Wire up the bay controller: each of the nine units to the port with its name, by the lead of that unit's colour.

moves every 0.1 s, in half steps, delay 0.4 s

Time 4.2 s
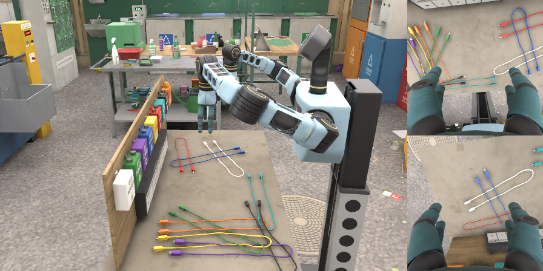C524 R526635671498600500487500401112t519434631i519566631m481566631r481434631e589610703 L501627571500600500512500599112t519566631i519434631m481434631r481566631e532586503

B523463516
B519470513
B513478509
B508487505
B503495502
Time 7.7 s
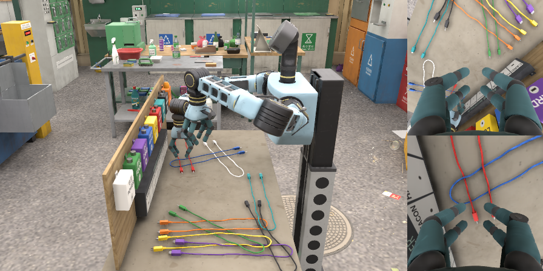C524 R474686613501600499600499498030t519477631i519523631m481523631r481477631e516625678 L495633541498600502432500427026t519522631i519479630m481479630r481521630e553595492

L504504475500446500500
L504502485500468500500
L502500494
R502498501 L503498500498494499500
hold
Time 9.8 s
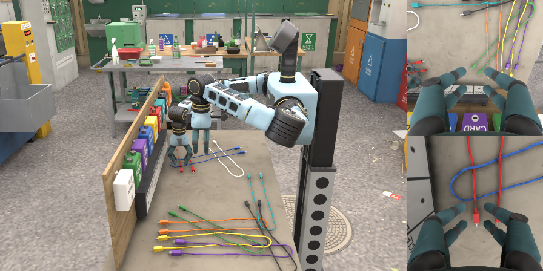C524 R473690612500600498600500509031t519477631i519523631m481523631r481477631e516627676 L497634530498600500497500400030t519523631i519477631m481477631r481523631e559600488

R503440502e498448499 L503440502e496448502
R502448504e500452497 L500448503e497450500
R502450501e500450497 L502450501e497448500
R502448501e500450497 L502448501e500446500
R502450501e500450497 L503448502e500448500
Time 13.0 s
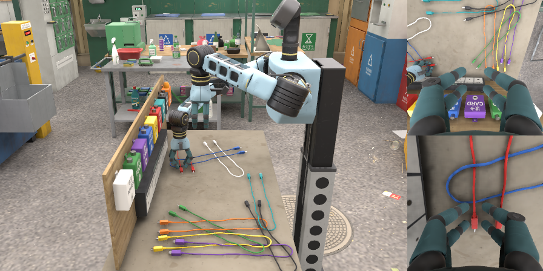C524 R473696611501600498599500515016t519485631i519517631m481517631r481484631e519618670 L497612530498600500497500400030t519523631i519477631m481477631r481523631e559577488

Ri500495500m500499500r500501500 L500500503
Ri500495500m500500499r500500499
Ri500495500m500500499r500500499
Ri500495500
Ri500494500
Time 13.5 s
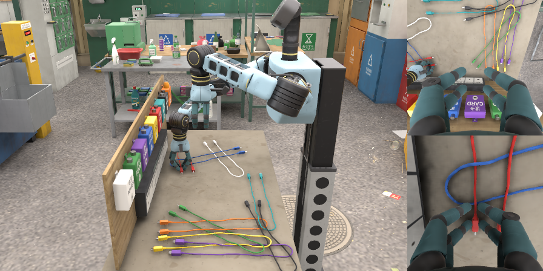C524 R473697611500600498599500515008t519486631i519510631m481514632r481487632e519618670 L497612530498600500497500400030t519523631i519477631m481477631r481523631e559577488

Ri500493499
Rt500507497i500488494m500490496r500510496
Rt500522489i500467477m500468481r500532481
Rt500534477i500455455m500455461r500546461
Rt500534475i500456450m500453454r500548453
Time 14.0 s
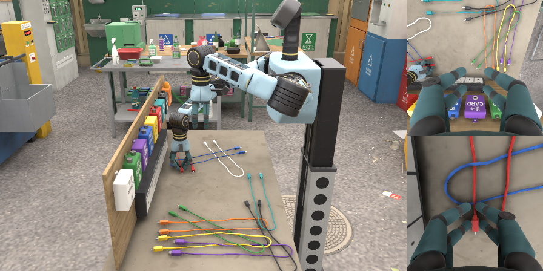C524 R474697611500600498599500515006t519485631i519507632m481514631r481486631e519618669 L498612530498600500497500400030t519523631i519477631m481477631r481523631e559577488

R505498504
R505488504t500530478i500458452
R502474504 L503498502
R500462503
R502456501
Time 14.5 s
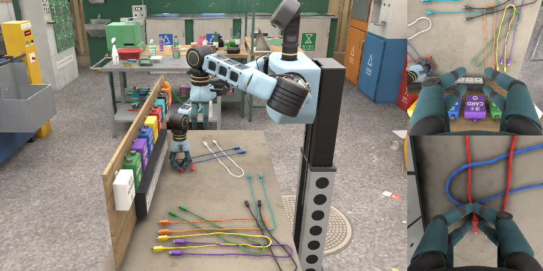C524 R473697611500600498599500515000t519492627i519501629m481511630r481489630e519618670 L497612530498600500497500400030t519523631i519477631m481477631r481523631e559577488

R503460502
R503470502
R503480502
hold
hold
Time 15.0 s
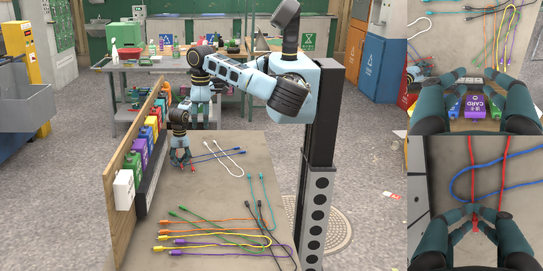C524 R473690611500600498599500515000t519492627i519501629m481511630r481489630e518615672 L497612530498600500497500400030t519523631i519477631m481477631r481523631e559577488

hold
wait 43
R502496504500506500500
R504490508500516500500
R508478516500534500500
R513468522499554502500
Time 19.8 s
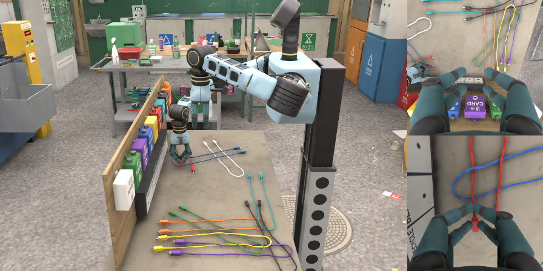C524 R474688611501600498599500515000t519492627i519501629m481511630r481489630e518614673 L497612530498600500497500400030t519523631i519477631m481477631r481523631e559577488

R516456532499576502500
R518452539500594500500
R519456544498604499500
R520466547498608499500
R519482552498608499500
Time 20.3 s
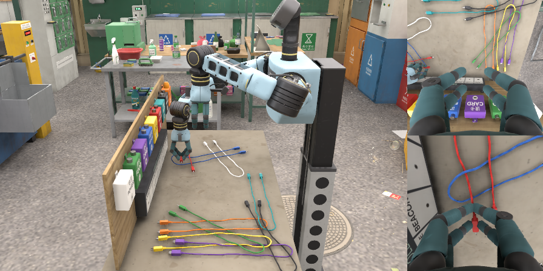C524 R475683615499600497599501485000t519492627i519501629m481511630r481489630e518612678 L497612530498600500497500400030t519523631i519477631m481477631r481523631e559577488

R516500552500610500500
R513516552500608500500
R507528548500606500500
R496534539500594500500
R480536533500578500500
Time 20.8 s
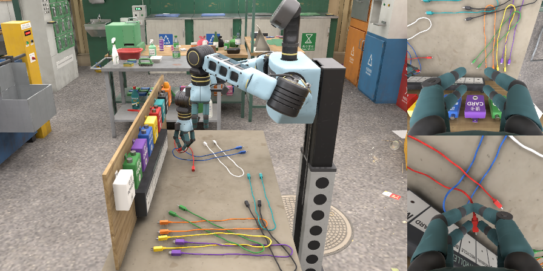C524 R478677625497600498559500419000t519492627i519501629m481511630r481489630e520611690 L497612530498600500497500400030t519523631i519477631m481477631r481523631e559577488

R468530523500554500500
R461522516499534502500
R467514508
R479508504
R490502503502502501500
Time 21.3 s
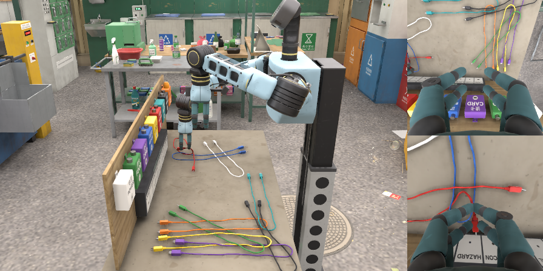C524 R476684633496600500497500400000t519492627i519501629m481511630r481489630e522615694 L497612530498600500497500400030t519523631i519477631m481477631r481523631e559577488

hold
hold
hold
hold
hold
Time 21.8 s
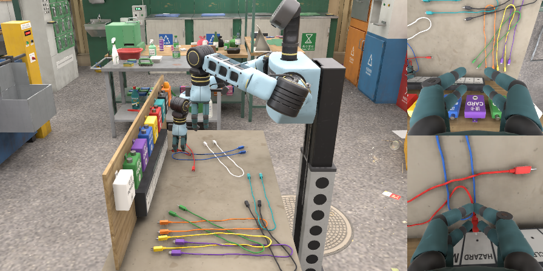C524 R471686633496600501490500401000t519492627i519501629m481511630r481489630e522616691 L497612530498600500497500400030t519523631i519477631m481477631r481523631e559577488

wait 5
R493500500499500504500
R483500500498500506500
R480500500
R484500501
R489500502
R490498503
R490498503
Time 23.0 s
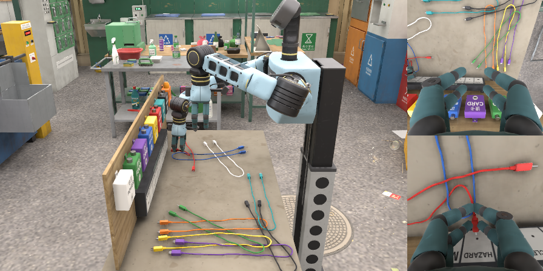C524 R469686633494600500489500401000t519492627i519501629m481511630r481489630e521616690 L497612530498600500497500400030t519523631i519477631m481477631r481523631e559577488

R490498503
R492500501
R490500503
R489500502
R489500502
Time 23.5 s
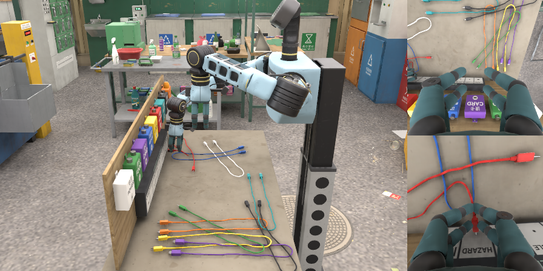C524 R466686633494600500490499401000t519492627i519501629m481511630r481489630e521616688 L497612530498600500497500400030t519523631i519477631m481477631r481523631e559577488

R488500503
R485500504
R483500502
R483500502
hold
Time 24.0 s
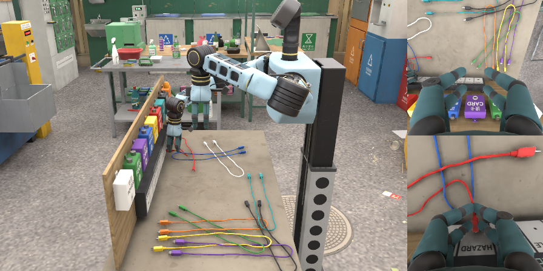C524 R464686633494600500489499401000t519492627i519501629m481511630r481489630e520616686 L498612530498600500497500400030t519523631i519477631m481477631r481523631e559577488

hold
R493498502
R498498503
hold
hold
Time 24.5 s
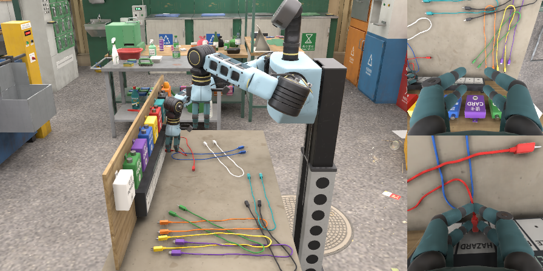C524 R463686633494600500490499401000t519492627i519501629m481510630r481489630e520616685 L498611530498600500497500400030t519523631i519477631m481477631r481523631e559577488

hold
hold
hold
R502498501
R506498502
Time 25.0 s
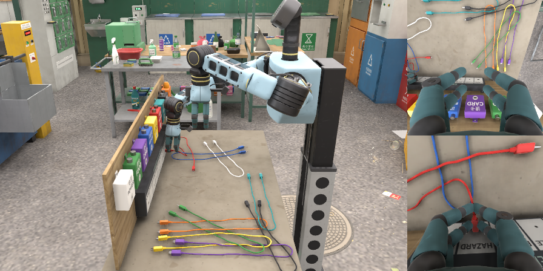C524 R463686633494600500489499401000t519492627i519501629m481511630r481489630e520616686 L498612530498600500497500400030t519523631i519477631m481477631r481523631e559577488

R507498500
hold
R506498502
hold
hold
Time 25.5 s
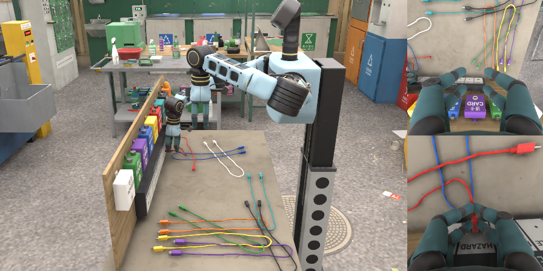C524 R463686633493600500489499401000t519492627i519501629m481511630r481489630e520616686 L497612530498600500497500400030t519523631i519477631m481477631r481523631e559577488

R506498502
Rt499526483i500461459m500457461r500544460
Rt499512494i500479483m500473483r500528482
Rt500492502i500509499m500501498r500500498
Rt500485504i500522502m500512501r500488501
Rt500485504i500524503m500513502r500487501
Rt500491502i500516502m500512502r500488501
Rm500505501r500495501
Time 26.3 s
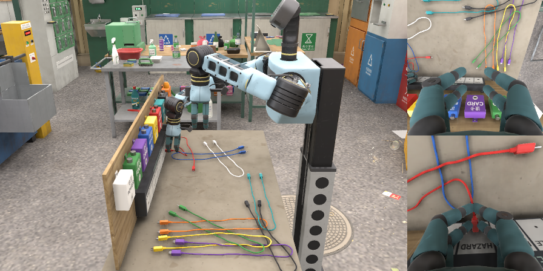C524 R463686633493600500489499401000t518492627i519502629m481511630r481488630e520615687 L497612530498600500497500400030t519523631i519477631m481477631r481523631e559577488

Ri500501500m500501500r500499500
Rr500501500
Rm500499500
R504496501
R506492502
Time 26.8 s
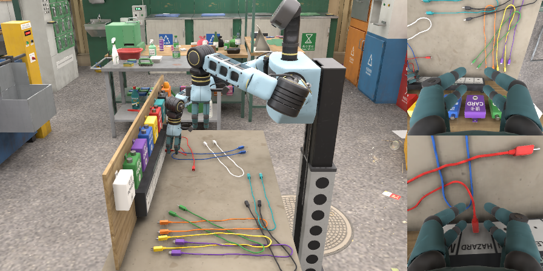C524 R464686633493600500490499401030t519477631i519524631m481524631r481476631e520616687 L497612530498600500497500400030t519523631i519477631m481477631r481523631e559577488

R514484501500496500500
R525476496500490500500
R541472488500472500500
R554476478500450500500
R565484466501426498500
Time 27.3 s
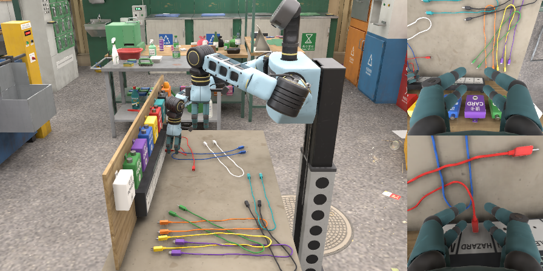C524 R464685633493600500490499401030t519477631i519523631m481523631r481476631e521615688 L497612530498600500497500400030t519523631i519477631m481477631r481523631e559577488

R572494457502406497500e499492502
R573502450502392497500e494492491
R571506446501386496500
R563514450502384497500
R548522459502384497500
